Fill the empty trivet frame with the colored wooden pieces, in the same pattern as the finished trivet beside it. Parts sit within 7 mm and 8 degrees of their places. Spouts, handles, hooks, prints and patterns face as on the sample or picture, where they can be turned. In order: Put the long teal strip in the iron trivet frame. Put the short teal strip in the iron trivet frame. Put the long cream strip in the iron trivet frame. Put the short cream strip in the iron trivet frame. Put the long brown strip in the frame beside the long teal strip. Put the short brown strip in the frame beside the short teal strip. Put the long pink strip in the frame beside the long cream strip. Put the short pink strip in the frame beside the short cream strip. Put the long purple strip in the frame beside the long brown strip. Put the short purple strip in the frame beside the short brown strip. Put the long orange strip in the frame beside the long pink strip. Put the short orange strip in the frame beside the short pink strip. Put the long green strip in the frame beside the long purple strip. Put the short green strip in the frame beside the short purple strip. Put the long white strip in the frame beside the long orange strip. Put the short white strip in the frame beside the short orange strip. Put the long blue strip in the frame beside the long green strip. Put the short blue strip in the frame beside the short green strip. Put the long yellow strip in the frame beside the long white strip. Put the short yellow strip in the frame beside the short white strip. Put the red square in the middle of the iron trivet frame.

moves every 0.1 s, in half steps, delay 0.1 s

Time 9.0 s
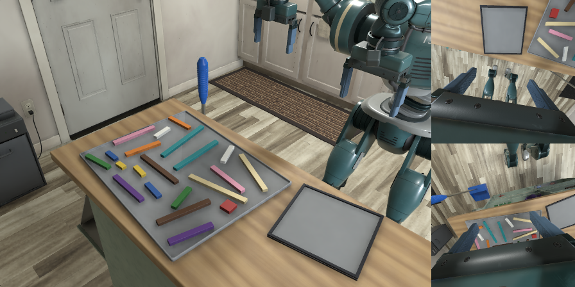C536 R541613519500600499569499428110e560561592 L586615435500600501430500571110e659572430

hold
B500499503
B501497510
B502494520
B502491531
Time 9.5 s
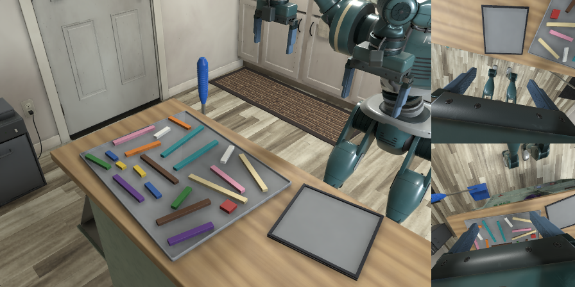C536 R540612516500600499572499430110e557561590 L588615433500600501428500569110e661572431

B503489540
B504486549
B505484557
B506482565
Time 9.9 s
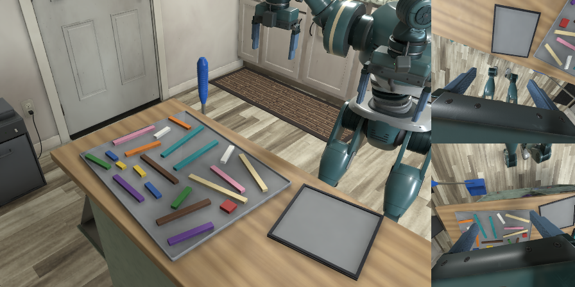C536 R539613502500600499581499441110e546561577 L598615427500600501419500558110e671572435

B506480570
B507479575
B507478578
B508477581
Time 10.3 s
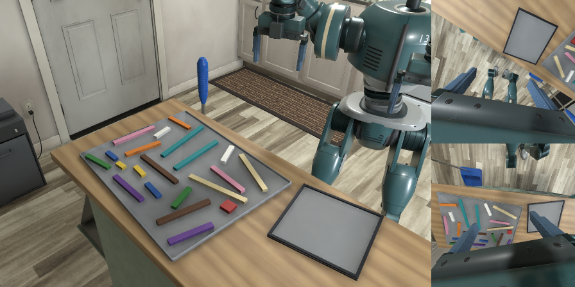C536 R541612481500600499592499460110e531561555 L615615420500600501408499539110e685572444

B508477582
B507477581
B507478580
B507479576
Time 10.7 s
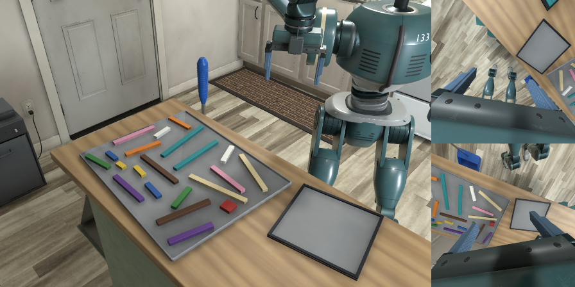C536 R547613461500600500598499480110e523561535 L632615417500600501402499519110e694572453

B507480572
B506481566
B505483560
B504486552
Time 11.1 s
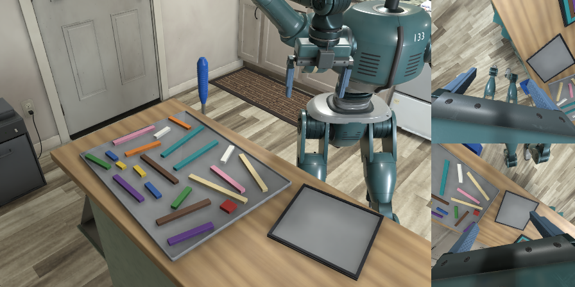C536 R559613441501600500600499503110e518561504 L652615417499600500400499496110e705572469

B503488543
B503491534
B502493524
B501496513
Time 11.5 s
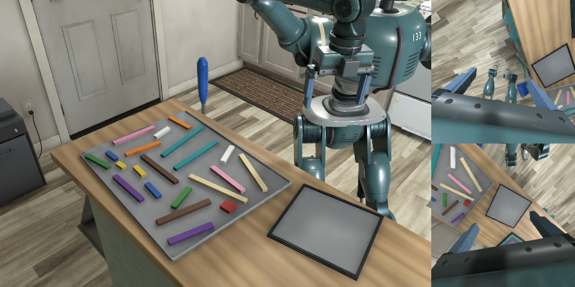C536 R566613433501600500599499514110e518561491 L661615419499600500401499485110e708572476

hold
hold
hold
hold
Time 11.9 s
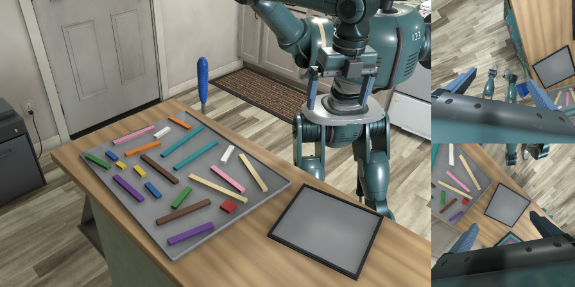C536 R566613432501600500599499515110e518561490 L661615420499600500401500484110e708572477

R494508506500508500460
R489518514500520500460
R483526520500530500460
R481532523500536500460
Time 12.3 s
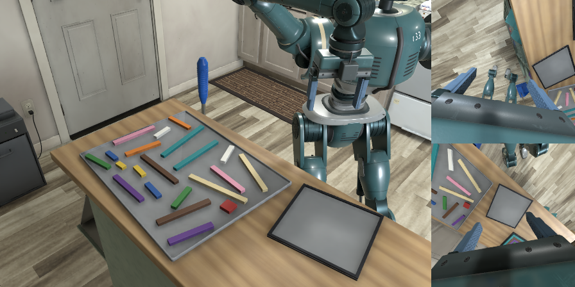C536 R564616435501600499600499502086e516562492 L661615420499600500401500484110e708572477

R477536525500538500460
R475536526500540500460
R477534527500540500462
R477534527499538501500
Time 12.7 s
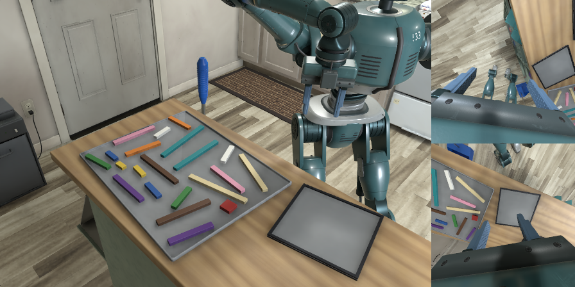C536 R559624440501600499596499473050e511565498 L661615420499600500401500484110e708572477

R475534526500538500500
R475534526500540500500
R474534525500540500500
R474532525500540500500
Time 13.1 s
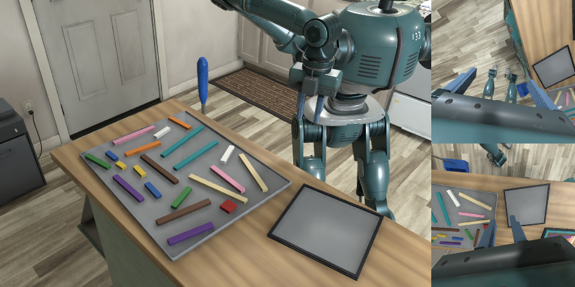C536 R554631446500600499584499446030e506569503 L661615419499600500401500484110e708572477

R475532526500540500500
R472532526500538500500e484516531
R472532526500538500500
R472532526500540500500
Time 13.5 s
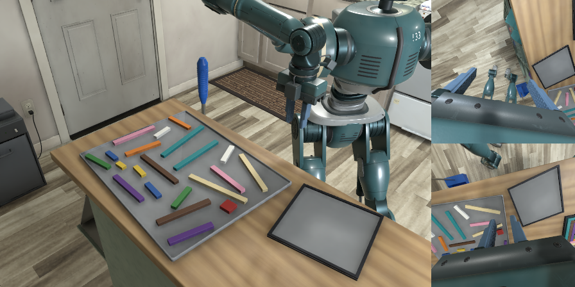C536 R548638451501600499565499424030e502573510 L661615420499600500401500484110e708572477

R472532526499540501500
R471532525500540500500
R469530526500540500500
R469530526500538500500e508488538
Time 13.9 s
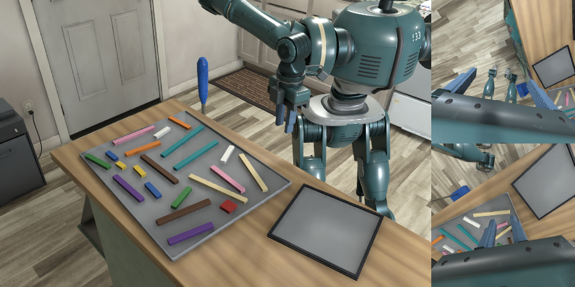C536 R542645457501600499540498408030e500576518 L661615419499600500401500484110e708572477

R469530526501538501500
R471528525501540501500
R471528525500540500500
R468528525500538500500
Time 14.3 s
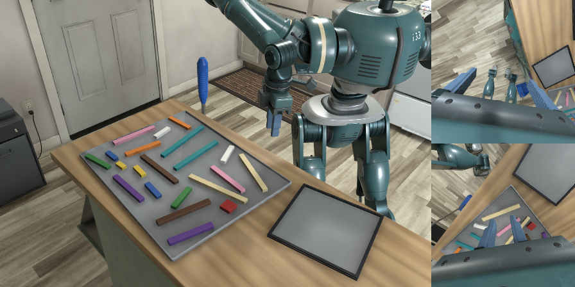C536 R536652462500600499512499401030e502572526 L661615419499600500401500484110e708572477

R468528525500538500500
R468528525500540500500
R467526523500540500500
R467526523500538500500
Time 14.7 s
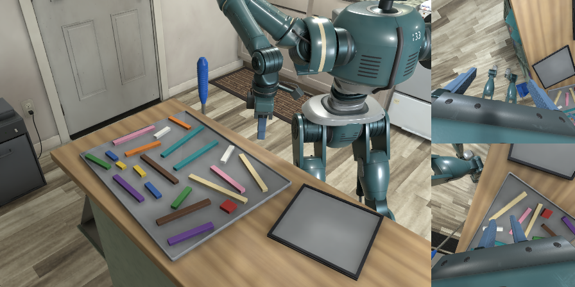C536 R529658468500600499483499402030e505569531 L661615420499600500401500484110e708572477

R465526525499538501500
R464524523499540501500
R464522523500540500500e503504523
R464524523500538500500e498512523
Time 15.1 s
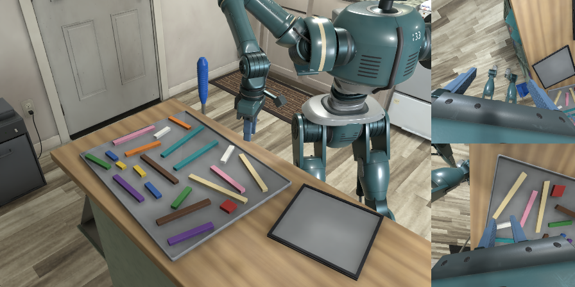C536 R521663473499600499455499411030e507568536 L661615420499600500401499484110e708572477

R464524523500538500500
R462522522500540500500
R462522522500540500500
R461522521500540500500
